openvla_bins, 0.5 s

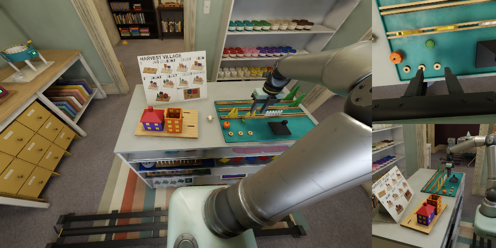R 352 -65 614, -1 62 79, 100 -2 2, 40. Base. Head -2 51. Camera 589, 0 -62 -78

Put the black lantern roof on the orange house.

222 137 137 127 126 124 93 128 128 128 128 128
